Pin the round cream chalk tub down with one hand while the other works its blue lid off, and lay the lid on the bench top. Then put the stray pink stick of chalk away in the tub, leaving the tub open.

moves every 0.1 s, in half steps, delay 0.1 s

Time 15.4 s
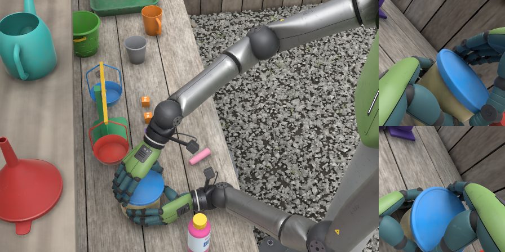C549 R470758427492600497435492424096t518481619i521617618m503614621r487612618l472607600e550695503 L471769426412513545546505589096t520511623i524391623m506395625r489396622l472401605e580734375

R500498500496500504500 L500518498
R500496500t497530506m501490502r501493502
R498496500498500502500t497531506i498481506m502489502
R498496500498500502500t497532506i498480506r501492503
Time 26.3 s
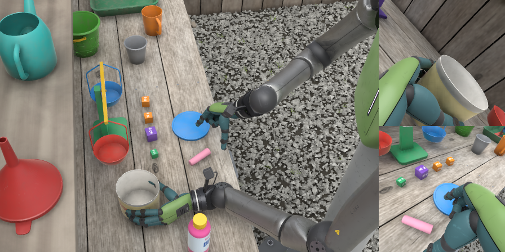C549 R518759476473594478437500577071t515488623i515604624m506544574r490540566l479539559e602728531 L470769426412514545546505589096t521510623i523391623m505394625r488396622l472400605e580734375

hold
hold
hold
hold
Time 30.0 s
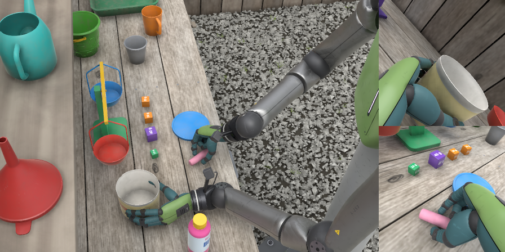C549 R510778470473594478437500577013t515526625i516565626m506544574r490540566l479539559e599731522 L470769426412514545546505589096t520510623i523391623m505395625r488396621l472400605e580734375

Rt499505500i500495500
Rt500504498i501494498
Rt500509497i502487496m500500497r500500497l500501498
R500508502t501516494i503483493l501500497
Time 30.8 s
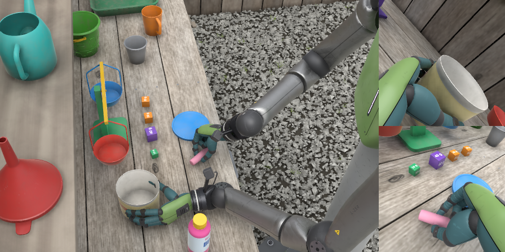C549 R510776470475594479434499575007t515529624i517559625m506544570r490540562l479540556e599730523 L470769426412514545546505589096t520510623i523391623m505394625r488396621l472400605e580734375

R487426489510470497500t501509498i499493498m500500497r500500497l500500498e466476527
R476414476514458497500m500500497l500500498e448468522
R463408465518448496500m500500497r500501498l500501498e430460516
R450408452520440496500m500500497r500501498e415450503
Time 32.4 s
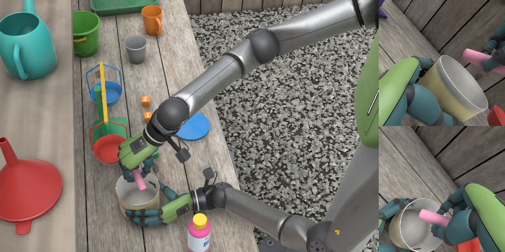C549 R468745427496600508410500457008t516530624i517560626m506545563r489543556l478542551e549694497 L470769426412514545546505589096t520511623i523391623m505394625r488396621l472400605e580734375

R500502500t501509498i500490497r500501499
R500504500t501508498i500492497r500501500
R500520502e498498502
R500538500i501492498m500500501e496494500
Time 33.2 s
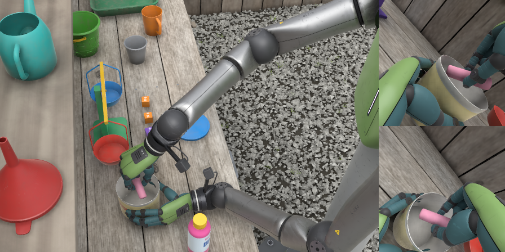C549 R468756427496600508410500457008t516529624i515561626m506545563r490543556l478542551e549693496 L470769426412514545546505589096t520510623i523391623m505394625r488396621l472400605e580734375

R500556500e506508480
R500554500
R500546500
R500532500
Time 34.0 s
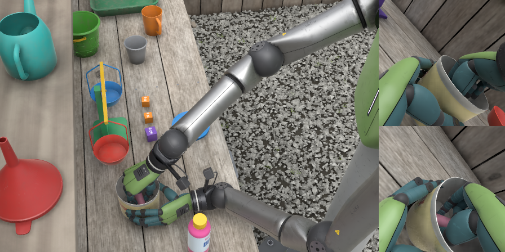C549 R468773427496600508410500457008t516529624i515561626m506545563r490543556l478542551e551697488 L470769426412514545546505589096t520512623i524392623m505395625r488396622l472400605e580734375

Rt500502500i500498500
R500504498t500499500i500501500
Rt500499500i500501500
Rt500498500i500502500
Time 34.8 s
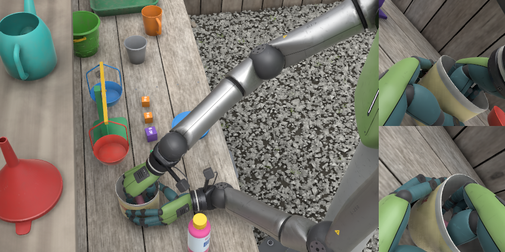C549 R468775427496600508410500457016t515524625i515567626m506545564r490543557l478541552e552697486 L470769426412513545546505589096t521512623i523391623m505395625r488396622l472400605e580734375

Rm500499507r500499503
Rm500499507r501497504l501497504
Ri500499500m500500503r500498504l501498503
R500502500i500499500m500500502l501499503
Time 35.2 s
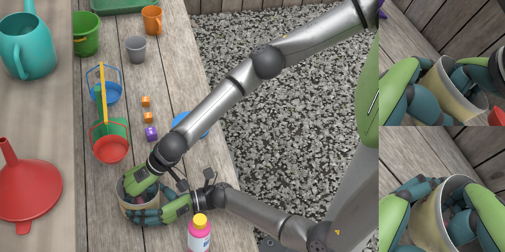C549 R468775427496600508410500457018t515523625i515571625m506543572r490540562l478539557e552697486 L470769426411513545546505589096t521512623i523391623m505395626r488397622l472400605e580734375

Rm500501502r500500502
Rr500500502l500500502
R500498500m500501502r500500502 Lt499449499i498532506
R500482500
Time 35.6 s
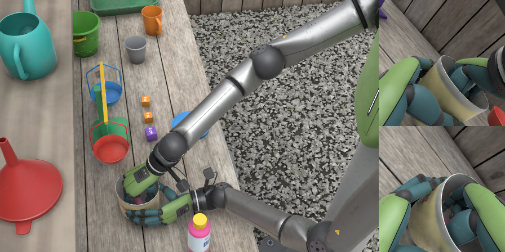C549 R468776427496600508410500457019t515523625i515571625m506543573r490540565l478539559e552697486 L470769426412513545546505589096t521512623i523391623m505395626r488396622l472400605e580734375

R498462500
R498438500
R500422502e480468543
R500414500
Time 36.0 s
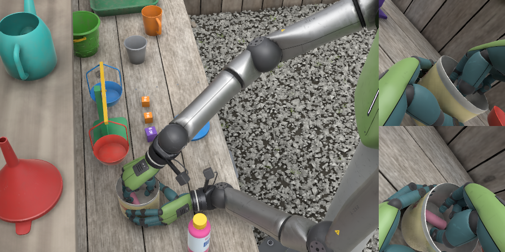C549 R468765427496600508410500457019t515523625i515571625m506544574r490540566l478539560e550695491 L470769426412513545546505589096t520512623i523392623m505395626r488396622l472400605e580734375

R502412500
R508416505498500500500
R519420514498502504500t500497500i500502500
R544430530493506511500t500492500i500508500
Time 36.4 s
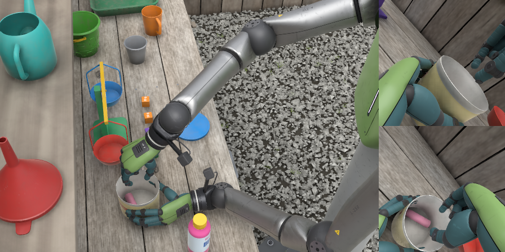C549 R469746428495600507410498457019t515523625i515571625m506544574r490540566l478539560e547688500 L470769426412513545546505589096t520511623i523392623m505395626r488396622l472400605e580734375

R568444546489508515500t500487500i500513500e521504610
R582454557486508519500t500484500i500516500
R589458560486508521500
R593460560486510521500
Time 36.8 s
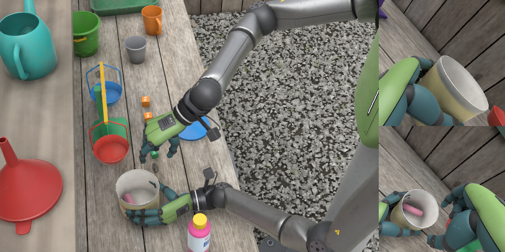C549 R483734437482598500409483463041t515509625i515586626m506544574r490540566l478539560e551689521 L470769426412513545546505589096t520512623i523392623m505395626r488396622l472400605e580734375

R591460560486510521500
R586464555486510521500e562518579
R574470548487508517500
R555478535491506511500
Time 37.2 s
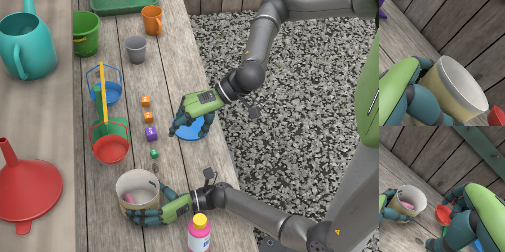C549 R502725450466594492411465472047t515504625i515589625m506544574r490540566l478539560e564694541 L470769426412513545546505589096t520511623i523392623m505395626r488396622l472400605e580734375

R538486525495504508500 Lt500462502i499524505m499510500r500505501
R517494511498502504500 Lt500487503i500508503m500503501r500502500l500499500
Lt500501500i500499500m500499500r500499500
Li499499499m500499500r500498500
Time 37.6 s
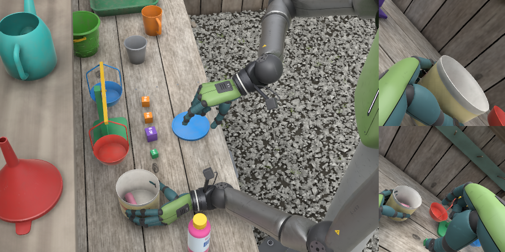C549 R509722454460591489412459476047t515504625i515589625m506544574r490540566l478539560e572695548 L470769426412514545546505589096t521514622i524390623m505395626r488396622l472400605e580734375

Lt499499500i498500499m500498499r500498500l500498499
Lt499498501i499498499m500498499r500497500l500498499
Lt498500500i499496497m500494497r500495498l500495497
R500500500 Lt495506495i498490491m499489493r500490494l501491494
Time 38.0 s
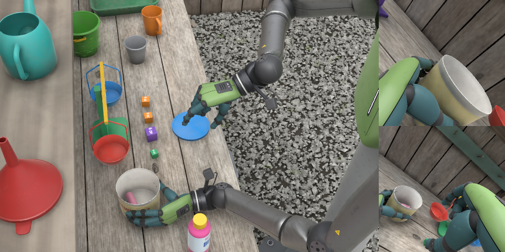C549 R508722454461591489412459476047t515504625i515589625m506544574r490540566l478539560e572696548 L470769426412514545546504589096t522519621i524387621m505392625r488393622l472398603e581734375

Lt493511492i497485486m499485490r500487491l500487491
Lt496514490i498489488m499487491r500486490l499485488
L500498500t498508494i499493494
Lt500502498i500500501m500498498
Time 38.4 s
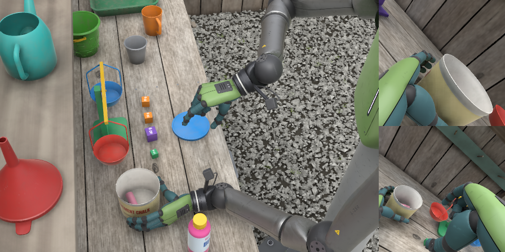C549 R508722454461591489412459476047t515504625i515589625m506544574r490540566l478539560e571696548 L470770426412514545546503589096t516531612i521374609m504376614r488378611l472384593e581734375

Li500503504l499497497
Lt500499501
hold
hold
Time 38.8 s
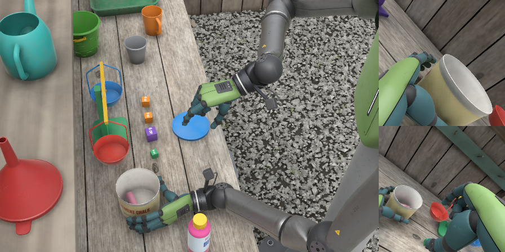C549 R508722454461591489412459476047t515504625i515589625m506544574r490540566l478539560e571695548 L470770426412514545546503589096t515531612i521376612m504376613r488375609l471380589e581734375

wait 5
L510492499
L518482497
L518474497
L512466497e510500479
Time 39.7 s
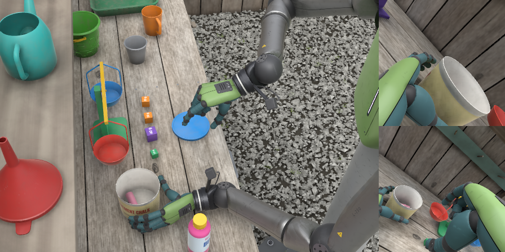C549 R508722454461591489412459476047t515504625i515589625m506544574r490540566l478539560e571695548 L473768426412514545546503589096t515531612i521376612m504376613r488375609l471380589e583734373

L506452499e506498476
L500432500e506498478
L498414500e506498478
L500408500e504498480
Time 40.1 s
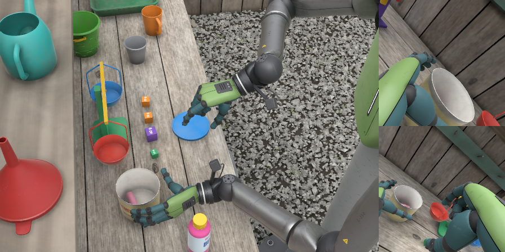C549 R508722454461591489412459476047t515504625i515589625m506544574r490540566l478539560e572695548 L474757425412514545546503589096t515531612i521376612m504376613r488375609l471380589e585734369

L500404500e499496484
L502404496e497496484
L511404485500500498500e500494474
L525414468498500496500e509492461
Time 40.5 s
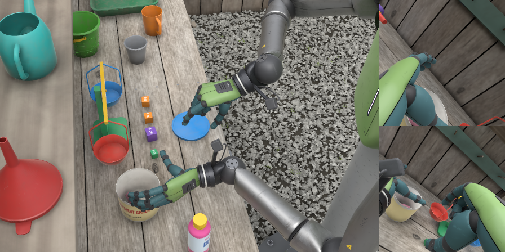C549 R508722454461591489412459476047t515504625i515589625m506544574r490540566l478539560e572695548 L474736425412514545546503589096t515531612i521376612m504376613r488375609l471380589e585733365

L545430444497500492500e525490440
L558448427497498490500e536484425
L558462425497498488500
L552470434499500490500
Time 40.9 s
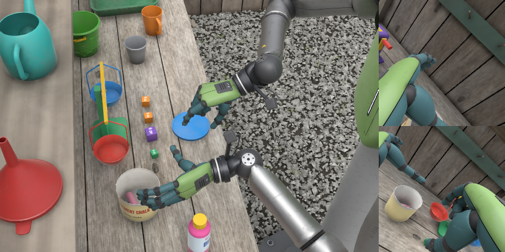C549 R508722454461591489412459476047t515504625i515589625m506544574r490540566l478539560e572695548 L483721414413521544545502589096t515531612i521376612m504376613r488375609l471380589e590731352

L540478449499500492500
L527486466499500494500
L511494483
hold
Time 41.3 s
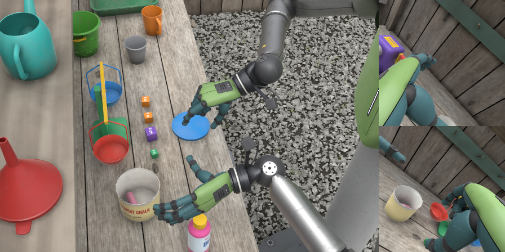C549 R508722454461591489412459476047t515504625i515589625m506544574r490540566l478539560e572695548 L493717403414528544545500589096t515531612i521376612m504376613r488375609l471380589e596727341

L500500500
hold
hold
hold
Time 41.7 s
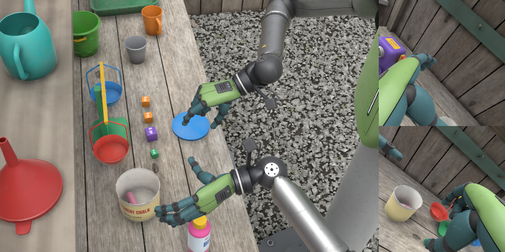C549 R508722454461591489412459476047t515504625i515589625m506544574r490540566l478539560e572696548 L493716402414528544545500589096t515531612i521376612m504376613r488375609l471380589e596726340

hold
hold
hold
hold
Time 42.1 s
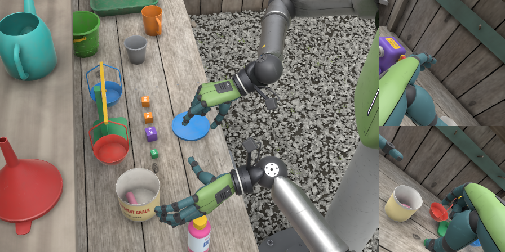C549 R508722454461591489412459476047t515504625i515589625m506544574r490540566l478539560e571696548 L493716402414528544545500589096t515531612i521376612m504376613r488375609l471380589e597726340

done
